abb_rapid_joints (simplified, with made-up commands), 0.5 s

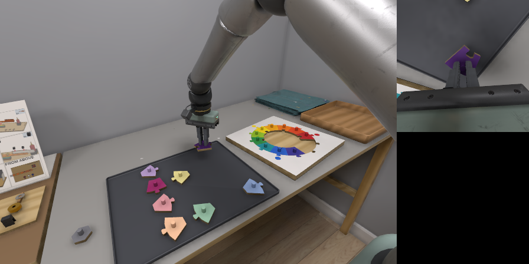R joints -11 43 -10 87 9 50 54, 624 45 76, 1 0 -100, 82 57 0, 11. Torso joints 496. Base. Camera 95 323 437, 79 -39 -47, -47 -88 -7
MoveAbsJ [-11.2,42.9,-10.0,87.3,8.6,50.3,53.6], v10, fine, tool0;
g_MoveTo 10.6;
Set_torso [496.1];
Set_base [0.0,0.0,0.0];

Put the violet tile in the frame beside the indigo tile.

MoveAbsJ [-4.7,36.1,-14.9,100.2,12.3,45.4,64.1], v300, fine, tool0;
g_MoveTo 0.0;
